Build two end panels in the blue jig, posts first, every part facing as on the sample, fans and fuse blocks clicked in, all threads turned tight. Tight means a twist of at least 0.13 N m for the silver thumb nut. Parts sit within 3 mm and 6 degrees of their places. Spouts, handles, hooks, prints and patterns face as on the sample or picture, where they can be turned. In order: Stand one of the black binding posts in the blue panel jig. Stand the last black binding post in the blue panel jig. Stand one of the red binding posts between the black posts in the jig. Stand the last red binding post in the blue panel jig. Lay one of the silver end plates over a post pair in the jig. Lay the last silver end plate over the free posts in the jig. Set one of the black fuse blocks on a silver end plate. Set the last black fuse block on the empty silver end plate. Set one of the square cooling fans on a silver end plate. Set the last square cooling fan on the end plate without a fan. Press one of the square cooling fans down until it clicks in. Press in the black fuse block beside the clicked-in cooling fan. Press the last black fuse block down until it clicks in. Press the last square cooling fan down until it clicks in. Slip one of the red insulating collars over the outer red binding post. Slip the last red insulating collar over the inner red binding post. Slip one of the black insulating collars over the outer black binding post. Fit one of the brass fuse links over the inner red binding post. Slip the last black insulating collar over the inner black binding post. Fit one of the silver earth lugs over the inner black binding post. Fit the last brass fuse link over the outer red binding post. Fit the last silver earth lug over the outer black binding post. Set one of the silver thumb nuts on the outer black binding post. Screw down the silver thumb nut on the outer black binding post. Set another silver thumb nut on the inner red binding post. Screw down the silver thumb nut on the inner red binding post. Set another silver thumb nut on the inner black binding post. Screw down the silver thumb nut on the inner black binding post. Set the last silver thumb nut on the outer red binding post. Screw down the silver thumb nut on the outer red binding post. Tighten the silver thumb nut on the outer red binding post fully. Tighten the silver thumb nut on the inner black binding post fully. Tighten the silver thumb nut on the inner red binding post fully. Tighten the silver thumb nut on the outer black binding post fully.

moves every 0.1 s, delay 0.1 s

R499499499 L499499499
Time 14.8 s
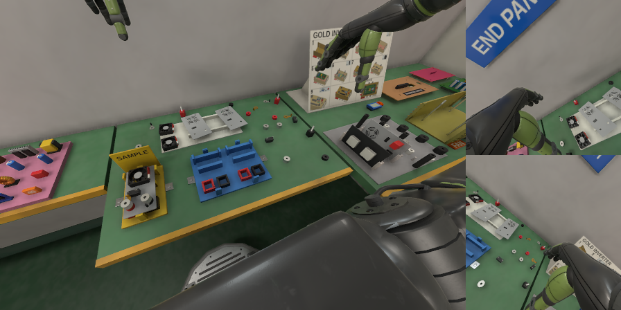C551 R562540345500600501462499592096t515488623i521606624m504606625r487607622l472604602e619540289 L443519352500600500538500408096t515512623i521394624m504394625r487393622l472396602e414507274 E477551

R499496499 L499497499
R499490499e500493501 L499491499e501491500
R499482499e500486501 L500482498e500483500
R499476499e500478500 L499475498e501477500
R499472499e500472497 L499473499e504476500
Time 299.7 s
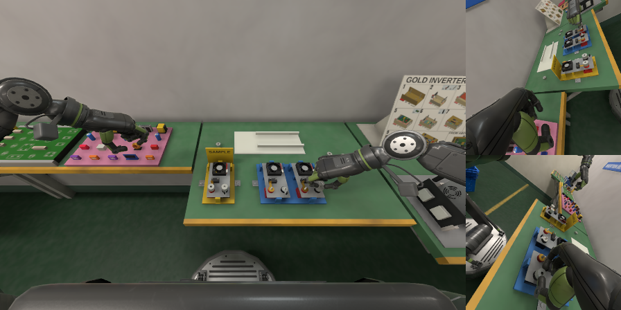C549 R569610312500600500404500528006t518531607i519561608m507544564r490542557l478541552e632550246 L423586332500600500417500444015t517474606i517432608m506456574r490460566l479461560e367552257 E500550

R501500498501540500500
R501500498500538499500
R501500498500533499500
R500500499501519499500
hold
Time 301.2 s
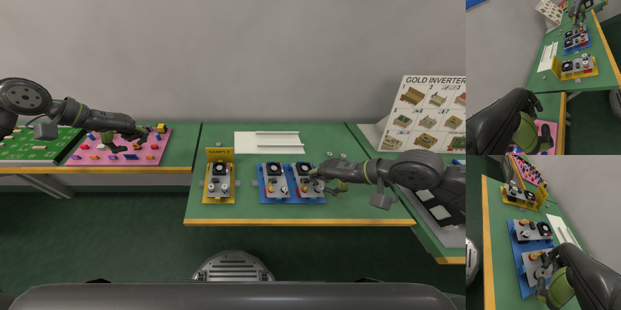C549 R570611312500600501427500568010t518529607i518564608m507545563r490541556l478541551e633552236 L423586332500600500417500444015t517474606i517432608m506456574r490460566l479461560e367552257 E500550

R499500500500455500500m500500502r500500501l500499501
R498499500500451500500t499501499m500499506r500498503l501498503
R498499500500447500500m500498507r500499506l501498505
R498499499500442500500m500499507r500499504l501499503e487493552 Le499500500
R498499499500441500500m500500505r500500503l500500502
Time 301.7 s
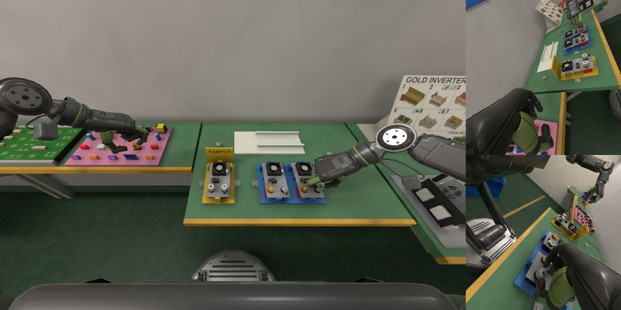C549 R569611312500600501401500486012t517528606i518566608m507543569r490540560l479539555e631550254 L423586332500600500417500444015t517474606i517432608m506456574r490460566l479461560e366552257 E500550

R499498499501440500500i499500499r500500502l500500502
R499500498500440500500m500501502r500500502e477495546
R500500498500441500500r500500502
R500499498500441499500r500500502l501500502
R500499497500440499500r500500502e477495531
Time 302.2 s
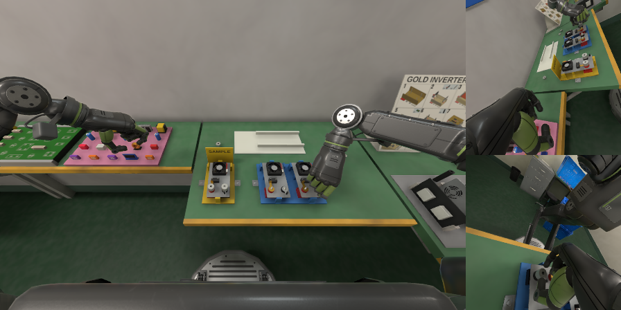C549 R568610311499600501469501405012t517528606i517566608m507544574r490540564l478539557e620547279 L423586332500600500417500444015t517474606i517432608m506456574r490460566l479461560e367552257 E500550

R501499498500441499500r500500502
R502499498501441500500l500500501e483486518
R502500498500441500500e483477515
R502499498500450499500e487479510
R501499498500473499500
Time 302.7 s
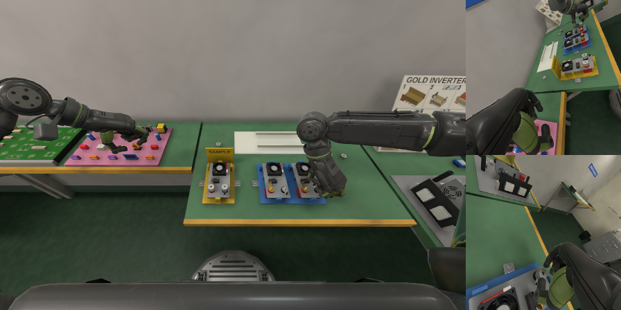C549 R569611311500600501575501434012t517528606i517566608m507544574r490540566l479539559e609540292 L423587332500600500417500444015t517474606i517432608m506456574r490460566l479461560e367552256 E500550

R501499499500492500500
hold
hold
R500500499t500505500i500495500
R500500499500501500500
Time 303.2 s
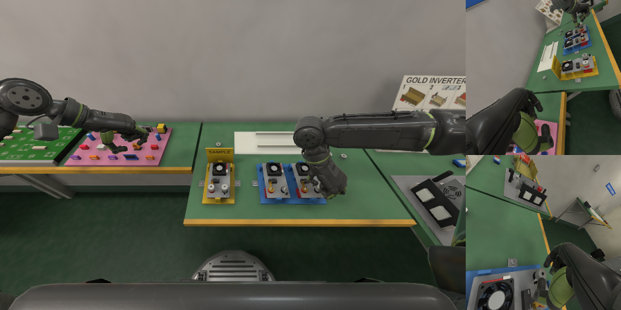C549 R569611311500600501580501440012t517528606i517566608m507544574r490540566l479539559e608539292 L423587332500600500417500444015t517474606i517432608m506456574r490460566l479461560e367552257 E500550

R500500499500502500500
R500500499500506500500t500498500i500495500
R500500499500526501500t500499499i500498499
R500500499500547501500t501502498i501497498m500500498r500501498l500500498e509504492
R500500500500557500500m500500497r500500497
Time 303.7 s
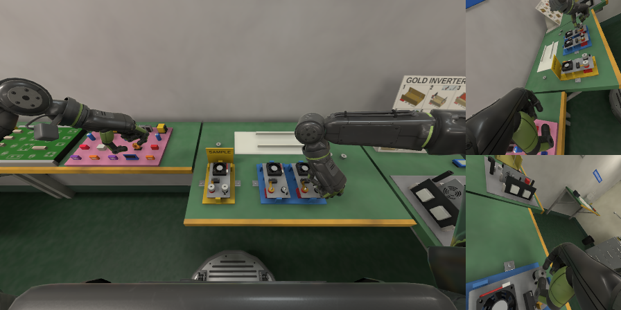C549 R568611311500600501552501415007t517530606i518560607m507544574r490540565l479539559e610541291 L423587332500600500417500444015t517474606i517432608m506456574r490460566l479461560e367552257 E500550

R500499501500559500500t501504499i501497499l501500497e516504483
R501499501500559500500i501495498m500500497r500500497
R501499500501560500500t501504499i501494498m500500497r500500497l501501498
R501500500501560501500t501505498i501493497m500500497l500501498e527505462
R502500500501560501500t501506497i501492497m500500497r500500497l500500498
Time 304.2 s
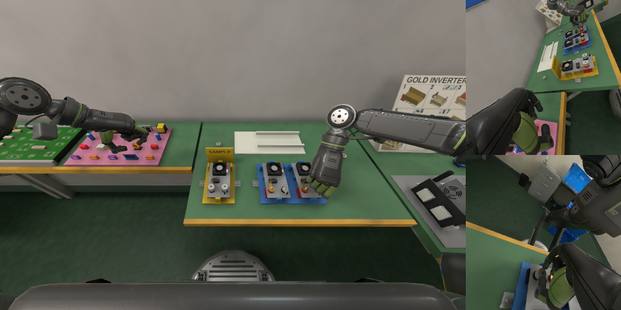C549 R568611311501600501456501410006t517531606i519561608m507544569r490540561l479540556e618543282 L423586332500600500417500444015t517474606i517432608m506456574r490460566l479461560e367552256 E500550

R502500500500559501500m500500497l500500498
R502500499500559501500
R502500499501559500500m500500497r500501498l500501498
R502500499501558500500
R502500499501553500500
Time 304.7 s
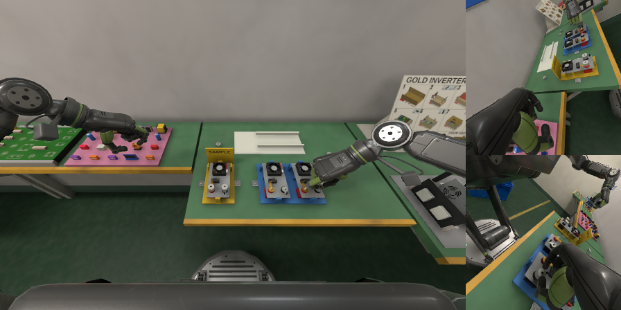C549 R569611312501600500400501498006t517532607i519561608m507544565r490541558l478540553e630548257 L423587332500600500417500444015t517474606i517432608m506456574r490460566l479461560e367552257 E500550

R502500498501547500500m500501498r500501499l500501499
R502500498501543500500
R501500498501541500500
R501500498501539500500r499501499
R501500498501534500500e499504490
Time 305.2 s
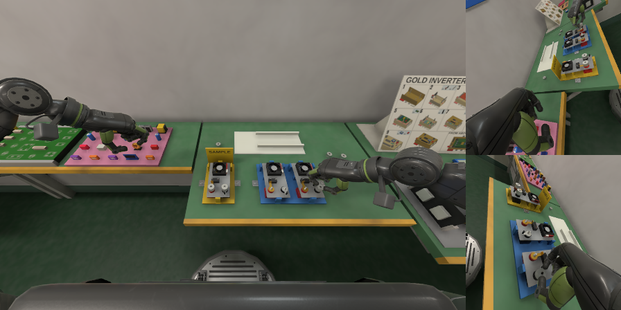C549 R570611312500600500432500573007t517532607i519561608m507545562r490542557l478541552e633552237 L423587332500600500417500444015t517474606i517432608m506456574r490460566l479461560e367552257 E500550

R500500499501519500500
R500500499500506499500
hold
hold
R500500499500498500500t500504498i500495498
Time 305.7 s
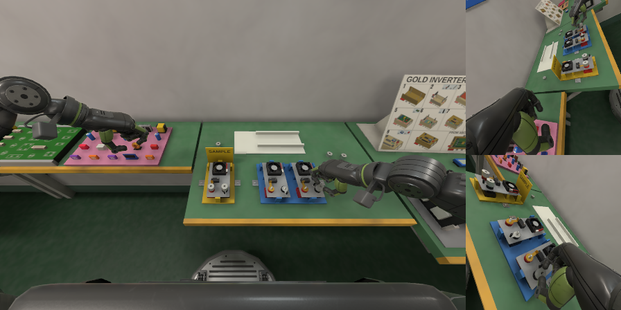C549 R570610312500600501452499588007t517532607i519561608m507545562r490542556l478541551e633552235 L423586332500600500417500444015t517474606i517432608m506456574r490460566l479461560e367552257 E500550

R500500499500494500500t500501500i500499500
R500500500500482500500t500498500i500501500
R499500500500469500500t500496500i500504500
R499500500500462500500t500495501i500504500
R499499501500459500500t500497500i500503500
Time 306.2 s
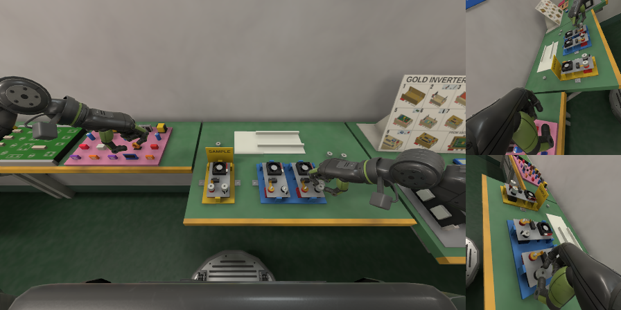C549 R570610312500600500422500562012t517528607i518564608m507545562r490542556l478541551e632552238 L423586332500600500417500444015t517474606i517432608m506456574r490460566l479461560e367552257 E500550

R499499501500456500500t500499500i500502500m500500501r500500501l500500501
R499499500501452500500m500499505r500499502
R498499499501446500500m500498507r500498506l501498505e491494546
R498499499500442500500m500498508r500500504l501499504
R498499499500440500500m499500506r500499503e482492554
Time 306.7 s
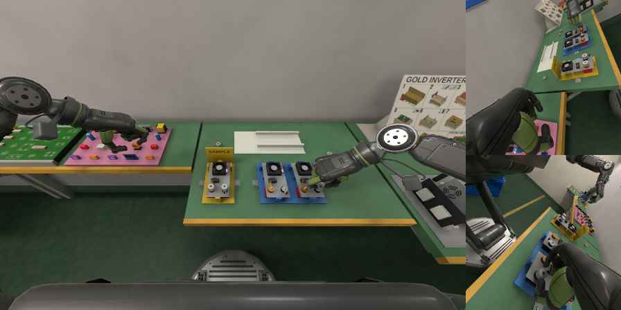C549 R569611312500600501403501475013t518527607i518566608m507543569r490541561l478540555e629549259 L423586332500600500417500444015t517474606i517432608m506456574r490460566l479461560e366552257 E500550

R499500499500440500500m499501505r500500502l500500502
R499499499500440500500t500501500r500500502e476494548
R499500498500440499500i499500500r500500502l500500502
R500499497500441499500r500500502e475494537
R501499498500441499500r500500502
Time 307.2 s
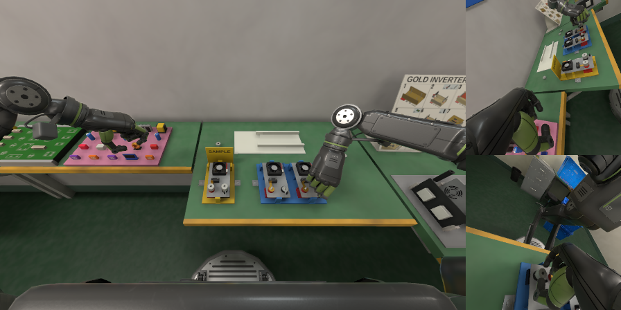C549 R568610311500600501469501405012t518528607i518566608m506544574r490541564l478540558e620547279 L423586332500600500417499444015t517474606i517432608m506456574r490460566l479461560e367552257 E500550

R501499498500440499500r500500502l500499501
R501500498500441500500e482489519
R502499498500441500500l501499501e486481513
R502499498500450500500e489481508
R501499498500472500500
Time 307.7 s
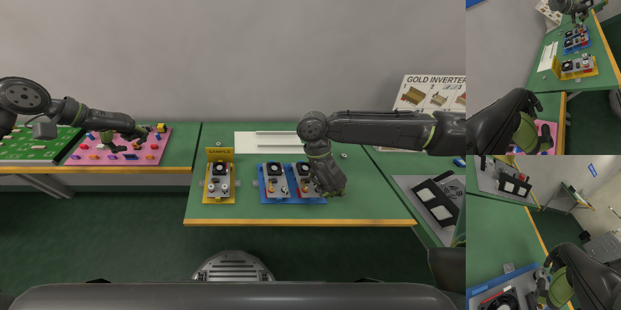C549 R569610311500600501570501429012t518528607i517566608m506544574r490541566l478539559e610542291 L423586332500600500417500444015t517474606i517432608m506456574r490460566l479461560e367552256 E500550

hold
hold
hold
R500500500500501500500t500505500i501495500
R500500499500502500500
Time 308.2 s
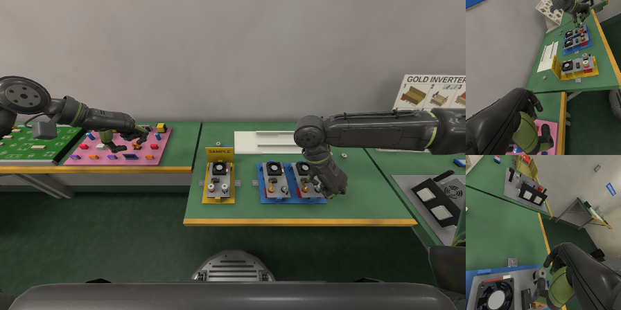C549 R569610311500600501580501440012t518528607i517566608m506544574r490541566l479539559e609539292 L423586332500600500417500444015t517474606i517432608m506456574r490460566l479461560e367552257 E500550

Ri501494500
R501499499500506500500t500498499
R500499499500526500500t500500498i500497498
R500500500501547500500t500502497i500496497m500500498r500500498l500500498e507505494
R500500500501557500500m500500497r500500497
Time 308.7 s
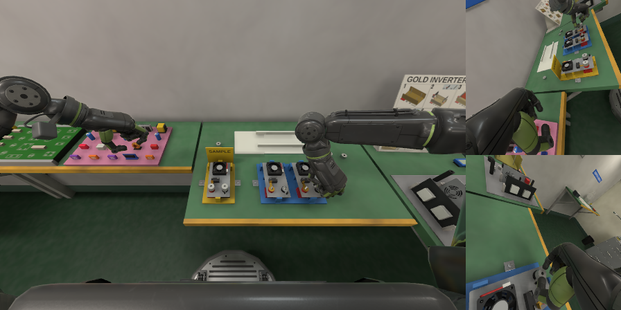C549 R568610311500600501561501420007t517530606i518561608m506544574r490541566l479539559e609540292 L423586332500600500417500444015t517474606i517432608m506456574r490460566l479461560e367552257 E500550

R500499500500559501500t501504499i501496499l501500497e517504482
R500499500500559501500t501505499i501495498m500500497r500500497
R501500501500559500500t501505498i501494497m500500497r500500497l501501498
R501500500500560500500t501506498i501493497m500500497l500500498e525507465
R502500500501560501500t501506497i501492497m500500497r500500497l500500498
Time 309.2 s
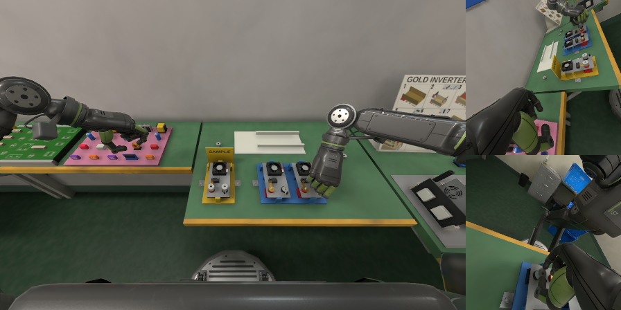C549 R568610312501600501456501410006t517531606i518561608m506544569r490540561l479540556e618543282 L423586332500600500417500444015t517474606i517432608m506456574r490460566l479461560e367552257 E500550

R502500500501559501500m500500497l500500498
R502500500500559500500
R502500499500559500500m501500497r500501497l500501498
R502500499501558500500
R502500499501552500500
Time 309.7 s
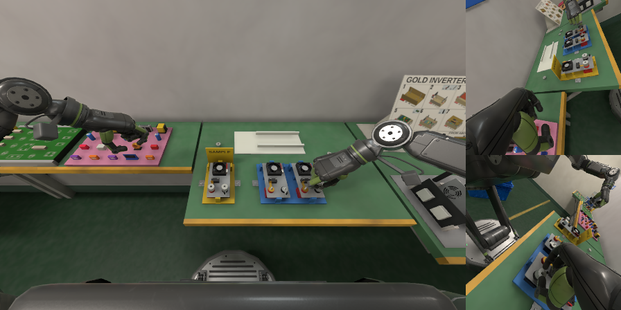C549 R569611312500600500400500498006t517531607i518561608m506544565r490541558l479540553e630548257 L423586332500600500417500444015t517474606i517432608m506456574r490460566l479461560e367552257 E500550

R502500499501547500500m500501498r500501499l500501499
R501500498501544500500
R501500498501541500500e500508473
R501500498501539499500r500501499
R501500498501533499500
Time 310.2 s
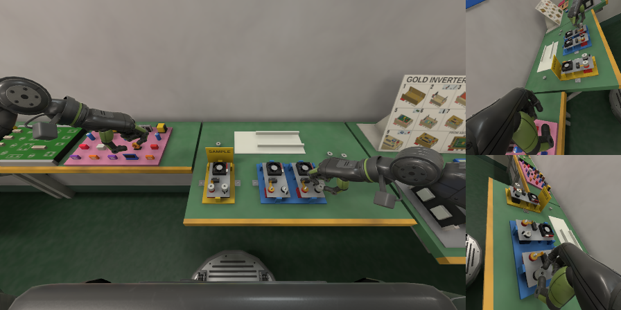C549 R570610312499600500432499574007t518532607i518561608m507545562r490542557l478541551e633552237 L423586332500600500417500444015t517474606i517432608m506456574r490460566l479461560e367551257 E500550

R500500499501519500500
hold
hold
Ri501493497
Rt500503499i501497499
Rt500499500i500501500
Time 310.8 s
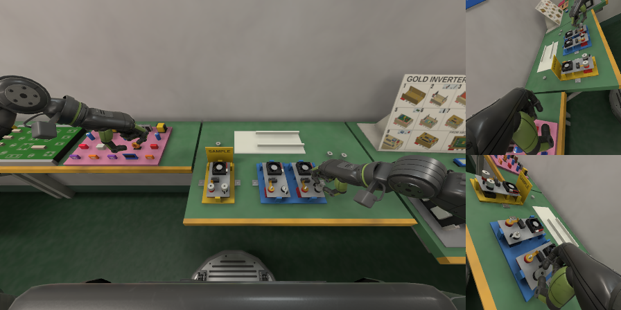C549 R570610312499600501452499588007t518532607i518561608m507545562r490543556l478541551e633552235 L423586332500600500417500444015t517474606i517432608m506456574r490460566l479461560e367552257 E500550

Rt500497500i500503500
Rt500495501i499505500
Rt500496500i499506500m500499504r500498502l500499502
Rm500498507r500498506l500499503
Ri500502499m500499508r500500505
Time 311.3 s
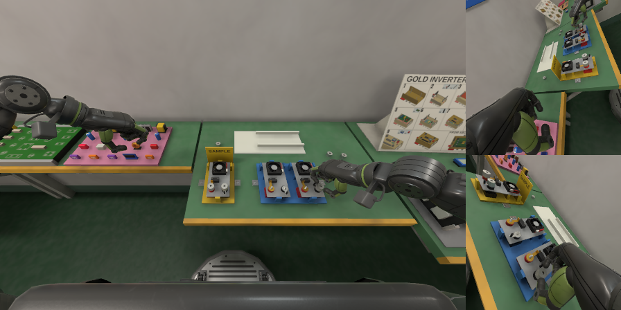C549 R570610312500600501452499587013t518527607i517566608m507545563r490542556l478541551e632552235 L423586332500600500417500444015t517474606i517432608m506456574r490460566l479461560e367552257 E500550

Rm500500506r500499503l501499505
Ri500499500m500500505r500500502
R501498500r500500502l501499504
R504500500505496500500r500500502l500500502
R507503501512490501500r500500502l500500502
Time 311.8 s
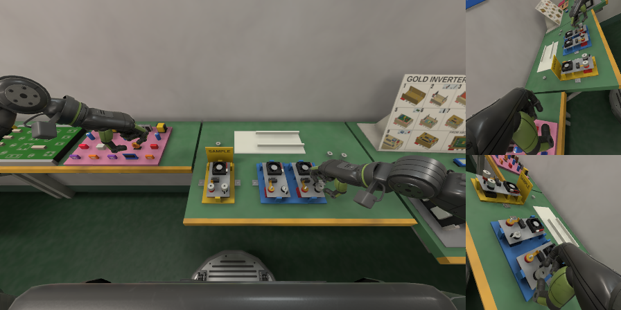C549 R570610312500600501451499587014t518527607i517567608m507543573r490541562l479539558e632552235 L423586332500600500417500444015t517474606i517432608m506456574r490460566l479461560e367552257 E500550

R507506501511491502500r500500502
R504506501506496501500r500500502
R499504500501497500500
R495501499500496500500
R493499498500496500500
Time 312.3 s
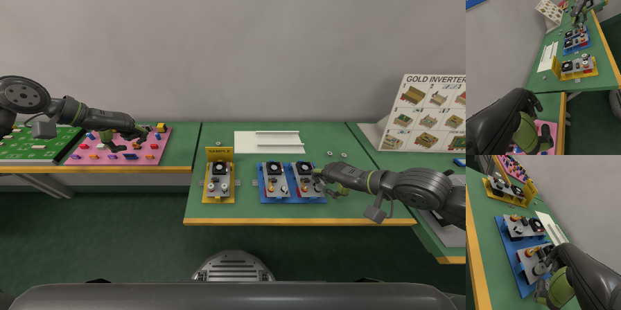C549 R572612313498599514442487580013t518527607i517567608m507543574r490541565l479539560e632553228 L423586332500600500417500444015t517474606i517432608m506456574r490460566l479461560e366552257 E500550

R494499497500496500500
R495499496500496500500
R496500495500497500500
R496500493500498500500
R497500493500498500500
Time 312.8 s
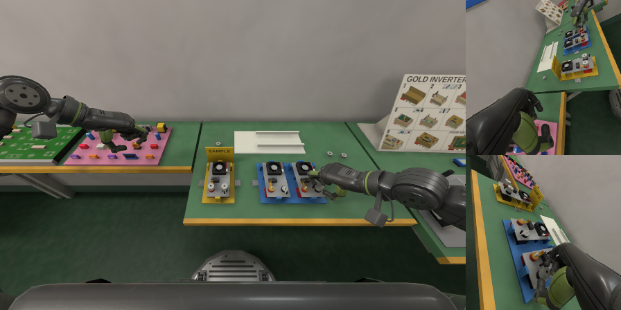C549 R569612311497599514436487576013t518527607i517567608m507543574r490541566l479539560e632553229 L423586332500600500417500444015t517474606i517432608m506456574r490460566l479461560e367552257 E500550

R499499494500495500500
R501499494500492500500
R503500494499488500500
R504500495499484500500
R505499497500482500500
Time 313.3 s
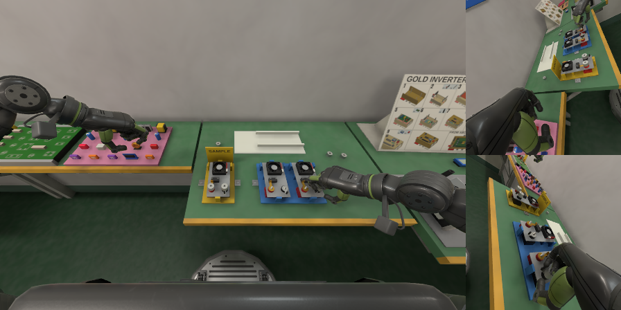C549 R569613308496599513427488568013t518527607i517567608m507543574r490541566l479539560e632553227 L423586332500600500417500444015t517474606i517432608m506456574r490460566l479461560e367552257 E500550

R505499498500482500500
R506500498500482500500
R507500498500482500500
R504499499500487500500
R501498501500493500500
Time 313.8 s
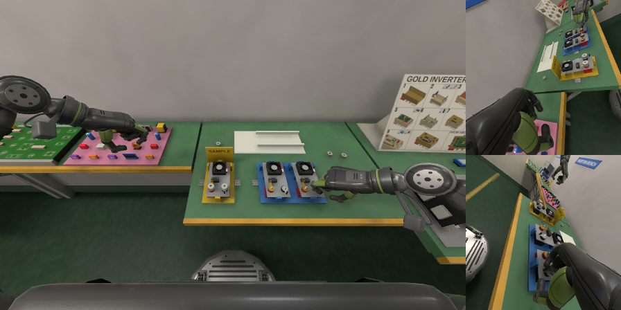C549 R572613306492599511409488540013t518527607i517567608m507543574r490541566l479539560e632552229 L423586332500600500417500444015t517474606i517432608m506456574r490460566l479461560e367552257 E500550

hold
hold
hold
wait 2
R499499500
hold
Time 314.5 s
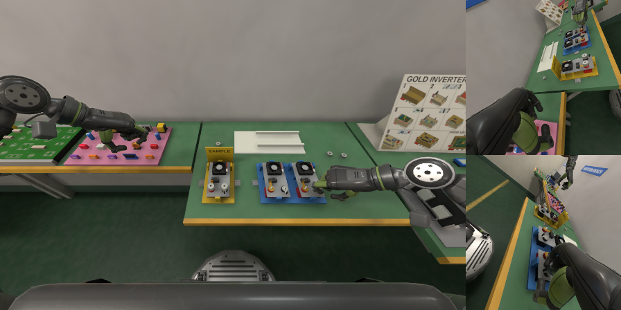C549 R572612306491599510407488535013t518527607i517567608m507543574r490541566l479539560e632552231 L423586332500600500417500444015t517474606i517432608m506456574r490460566l479461560e367552257 E500550

hold
R502492503t499498500i500502500
R505486509500499499500
R512487522499496498500
R519493535499493498500
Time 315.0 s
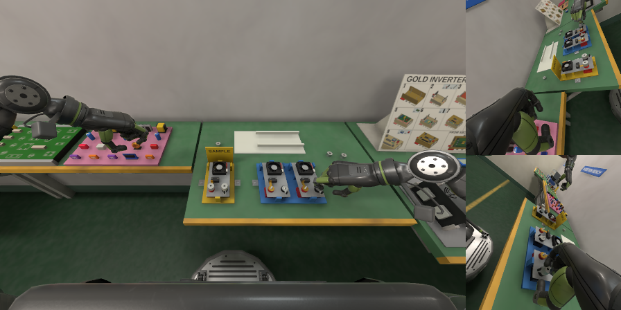C549 R573609309492599510406489533016t517525607i517568608m507543574r490541566l479539560e632552232 L423586332500600500417500444015t517474606i517432608m506456574r490460566l479461560e367552257 E500550

R524497544498491497500
R526500547498491497500
R526502548498491497500e490491552 Le499500500
R526503548498491497500e485490554
R526503548498491496500
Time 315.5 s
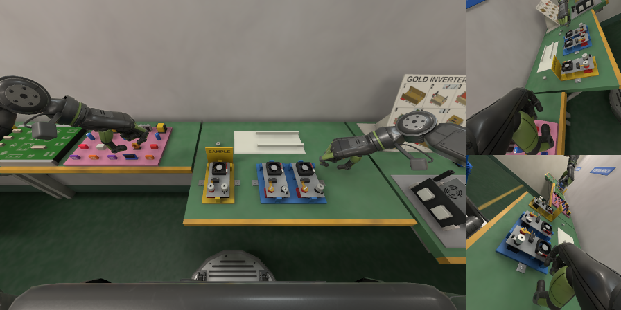C549 R586609333495600505402494518016t517525607i517569608m507543574r490541566l479539560e630549255 L423586332500600500417500444015t517474606i517432608m506456574r490460566l479461560e366552257 E500550

R526505547498491496500
R524506542499492497500
R520508534499493498500
R513509521499496498500
R507509510500498498500
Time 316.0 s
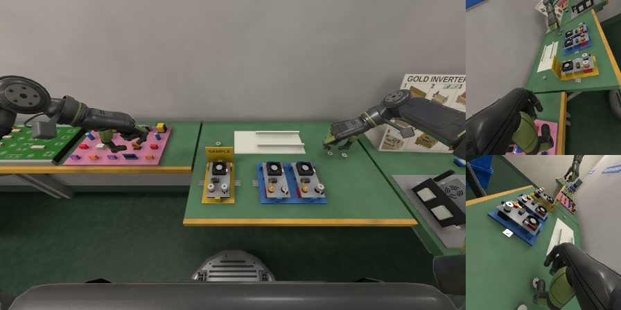C550 R598612354498600501400498503016t517525607i517569608m507543574r490541566l479539560e617550283 L423586332500600500417499444015t517474606i517432608m506456574r490460566l479461560e367552257 E500550

R504505503
hold
R501500499
hold
hold
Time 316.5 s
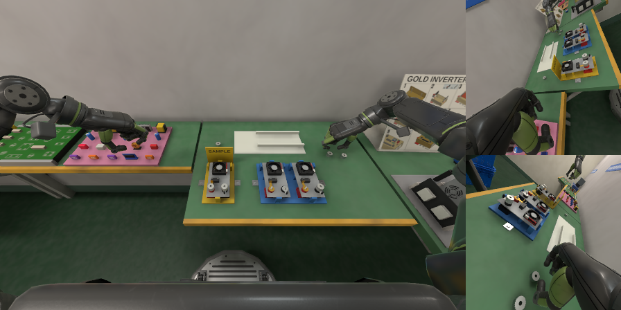C549 R600614356500600501400500502016t517525607i517569608m507543574r490541566l479539560e614551287 L423586332500600500417500444015t517474606i517432608m506456574r490460566l479461560e366552257 E500550

hold
hold
R501498499
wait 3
R500508499
R499516499
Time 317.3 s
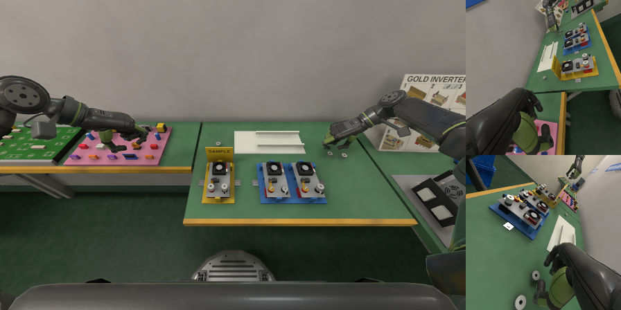C549 R600614356500600501400500502016t517525607i517569608m507543574r490541566l479539560e614551287 L423586332500600500417500444015t517474606i517432608m506456574r490460566l479461560e367552257 E500550

R499516499
R500511499
R500505499
hold
hold
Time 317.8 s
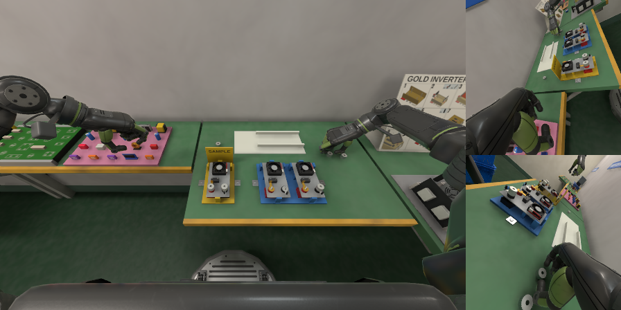C550 R600621356500600501400500502016t517525607i517569608m507543574r490541566l479539560e613555288 L423586332500600500417500444015t517474606i517432608m506456574r490460566l479461560e366552257 E500550

R500499499
Rt501505500i501495500
hold
Ri500495500
Rt500502500i500495500
Rt500501500i500495500
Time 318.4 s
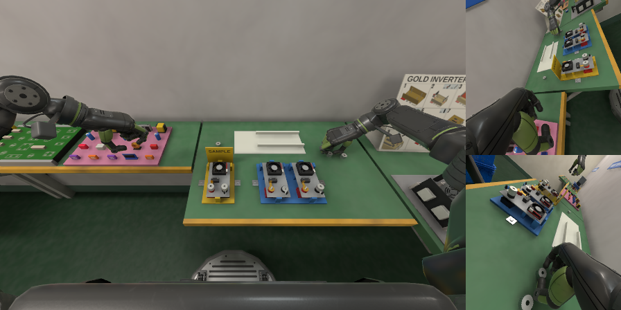C549 R600621356500600501400500502009t518529607i518564608m507543574r490541566l479539560e613555288 L423586332500600500417500444015t517474606i517432608m506456574r490460566l479461560e367552257 E500550

Rt500502500i501495500
Rt500501500i500499500
Rt500501498i500498498l500500499
Rt501504497i501495497m500500497r500500497l500500497
Rt500506497i501494497l501500497
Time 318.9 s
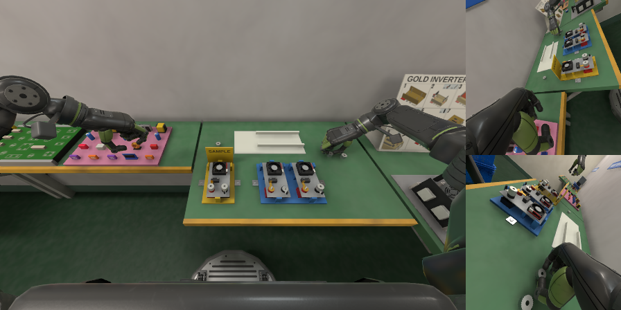C549 R600621356500600501400500502007t517530606i518560608m507543574r490541566l479539559e613555288 L423586332500600500417500444015t517474606i517432608m506456574r490460566l479461560e367552257 E500550

Ri501494497m500500497
Rm500500497r500500497l501501498
Rt501505497m500500497l500500498
Rm500500497r500500497l500500498
Rm500500497r499500497l500500498
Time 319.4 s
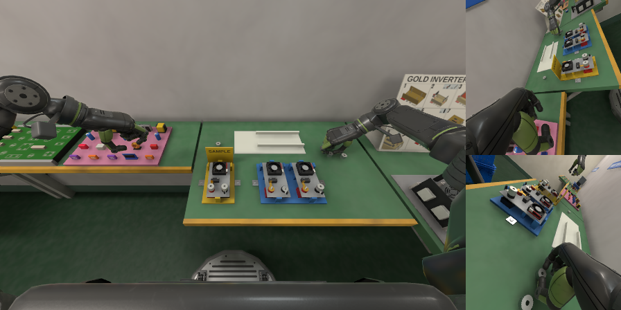C549 R600621356500600501400500502006t517531607i518561608m507543568r491541561l479540555e613555288 L423586332500600500417500444015t517474606i517432608m506456574r490460566l479461560e367552257 E500550

hold
R500495499m500500497r500501497l500501498e500496501
R499490498500499500500e501494501
R495486495500492500500e499492500
R491485490500484500500m500501498r499501499l500501499e497492504
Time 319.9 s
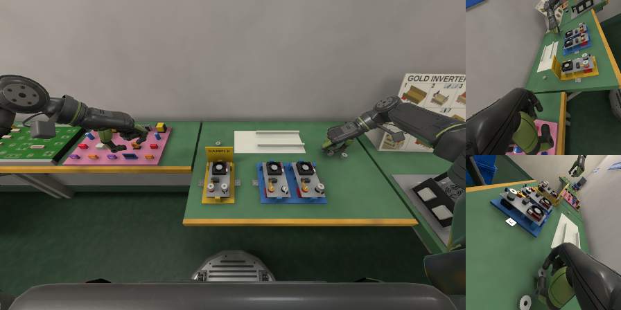C550 R600618355500600501400500500006t517531607i518561608m507543564r490541557l479541552e613553288 L423585332500600500417499444015t517474606i517432608m506456574r490460566l479461560e366552257 E500550

R486486485500475500500
R484489481500469500500
R482491479500467500500m500501499r500501499l500501499
R482492479500466500500
R482492479499466500500e493491506
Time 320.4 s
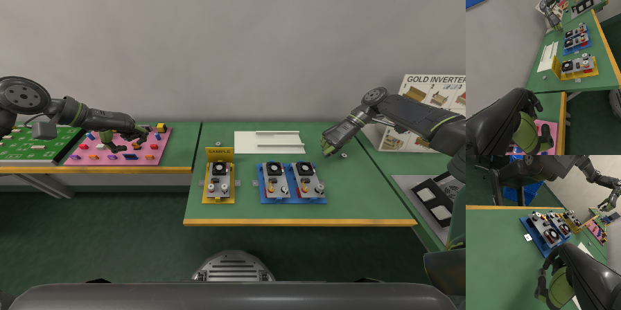C550 R592613347500600502413501451007t517531607i518561608m507545562r490542556l478542551e612550290 L423586332500600500417500444015t517474606i517432608m506456574r490460566l479461560e367552256 E500550

R482493479499466500500
R482493479499466500500
R482493479500466500500
R481492480500466500500e496493503
R482493479499466500500e495492504
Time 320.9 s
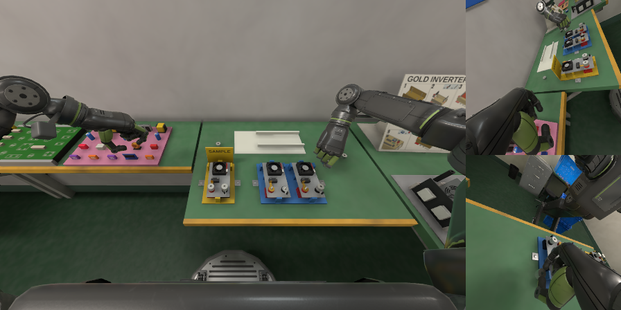C550 R582610336500600502460502408007t517531607i518561608m507545562r490543556l478542551e610546292 L423586332500600500417500444015t517474606i517432608m506456574r490460566l479461560e367552256 E500550

R482493479499467500500e495492504
R482493479500467500500e495492504
R482494479500466500500e495493504
R483493479499466500500e494494505
R482493480499466501500e492487505
